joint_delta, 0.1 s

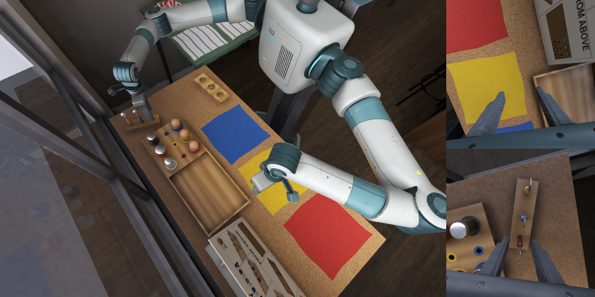R joints 77 34 -76 89 79 -96 68, 668 -204 79, 0 0 -100, -26 -96 0, 47. L joints 92 74 -83 130 -84 95 -33, 436 379 166, 0 -1 -100, 100 1 0, 66. Torso joints 666. Base. Camera 658 467 892, -22 -37 -91, -86 52 -1

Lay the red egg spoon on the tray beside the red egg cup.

R483499495497487515497497 B500500500
